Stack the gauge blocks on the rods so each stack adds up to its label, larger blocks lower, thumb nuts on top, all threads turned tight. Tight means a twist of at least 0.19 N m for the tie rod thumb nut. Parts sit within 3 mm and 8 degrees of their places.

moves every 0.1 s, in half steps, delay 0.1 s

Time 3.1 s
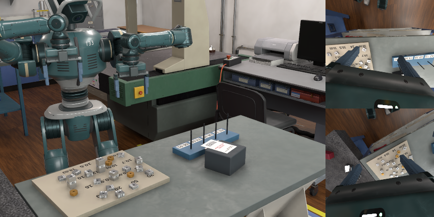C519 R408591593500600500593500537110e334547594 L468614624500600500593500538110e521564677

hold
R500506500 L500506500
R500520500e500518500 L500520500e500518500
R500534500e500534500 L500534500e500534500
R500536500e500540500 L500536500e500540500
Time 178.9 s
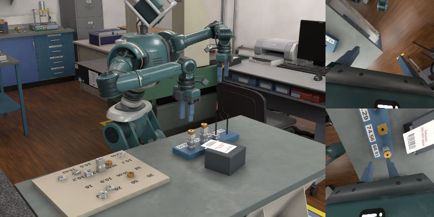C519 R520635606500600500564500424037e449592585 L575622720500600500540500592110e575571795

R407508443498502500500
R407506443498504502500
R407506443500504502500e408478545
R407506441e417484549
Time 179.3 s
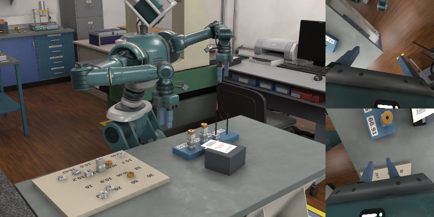C519 R499636593500600500563500422037e425586592 L575622720500600500540500592110e575571795

R407508441500504500500e422484554
R407508441
R409506442498502502500
R409506442500502502500
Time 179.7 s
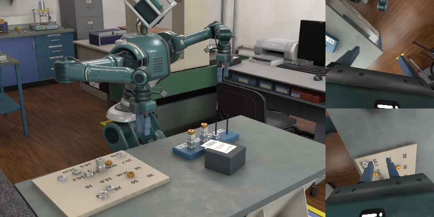C519 R479638581500600500561500421037e408582604 L575623720500600500540500592110e575572795

R407508443500504500500e462492541
R407508443e466498538
R407508443498502500500e476498530
R409512442500504502500e482498522
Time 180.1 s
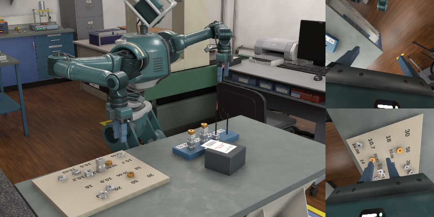C519 R458640568501600500559500420037e399580614 L575622720500600500540500592110e575571795

R412526444e490502512
R419540449e494506508
R440554462498502500500e498510500
R462562476498504500500e503508495
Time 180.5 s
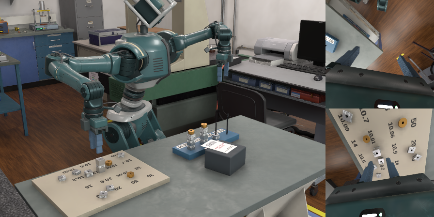C519 R439646556500600501558500418037e396581617 L575622720500600500540500592110e575571795

R481550488e505508493
R495532497e503506495
R500514500e502502498
hold
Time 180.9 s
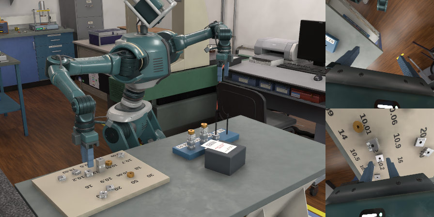C519 R433656553500600500556500417037e397582616 L575622720500600500540500592110e575571795

R500500500
hold
hold
R500508500
R500520500
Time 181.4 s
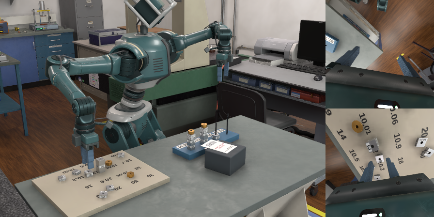C519 R433657553500600500556500417037e397583616 L575622720500600500540500592110e575571795

R500532500
R500538500
R500530500
R500518500
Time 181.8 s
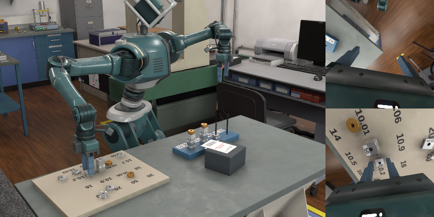C519 R433664553500600500556500417037e398583614 L575622720500600500540500592110e575571795

R500508502500502500500
hold
hold
R500498498500500500482
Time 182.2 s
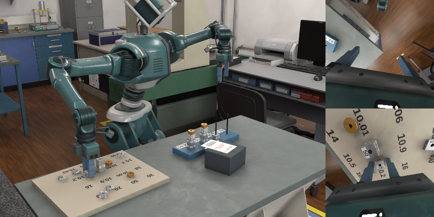C519 R433666553500600500556500417037e398584614 L575622720500600500540500592110e575571795

R500500498
R500502500
hold
hold
